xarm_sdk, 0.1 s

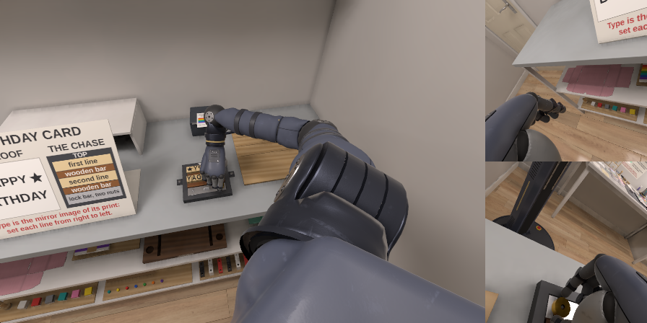R 377 -427 35, 0 0 -100, -44 90 1, 15, tips 15 26 124, 15 67 126, 7 44 74, -10 40 66, -21 39 59. L 611 227 99, 0 0 -100, -100 0 0, 96, tips 15 12 123, 21 -106 124, 4 -106 125, -13 -107 122, -28 -104 102. Base. Head -60 48. Camera 89 -69 655, 33 -58 -75, -87 -50 0
right.set_servo_cartesian([377.0, -426.8, 35.3, 179.7, -0.1, -154.2])
right.set_gripper_position(131)
right.move_thumb(15.0, 25.8, 124.1)
right.move_index(15.3, 67.3, 125.7)
right.move_middle(6.6, 43.8, 74.0)
right.move_ring(-10.0, 40.2, 65.9)
right.move_little(-21.1, 39.2, 59.5)
left.set_servo_cartesian([610.7, 227.3, 99.2, 180.0, 0.0, -90.0])
left.set_gripper_position(850)
left.move_thumb(15.1, 12.0, 123.1)
left.move_index(21.1, -105.6, 124.2)
left.move_middle(4.0, -106.2, 125.3)
left.move_ring(-12.6, -106.9, 121.5)
left.move_little(-28.2, -104.4, 102.2)
base.move(0.0, 0.0, 0.0)
head.move(-60.3, 48.3)

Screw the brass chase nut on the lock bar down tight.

right.set_servo_cartesian([377.3, -427.9, 35.2, 179.7, -0.1, -154.3])
right.set_gripper_position(83)
right.move_thumb(15.0, 28.1, 124.3)
right.move_index(15.3, 62.7, 125.6)
right.move_middle(6.5, 43.2, 73.5)
right.move_ring(-10.1, 40.5, 65.5)
right.move_little(-20.9, 38.9, 59.7)
left.set_servo_cartesian([610.9, 227.5, 99.3, 180.0, 0.0, -90.0])
base.move(0.0, -0.3, 0.0)
head.move(-60.2, 48.3)
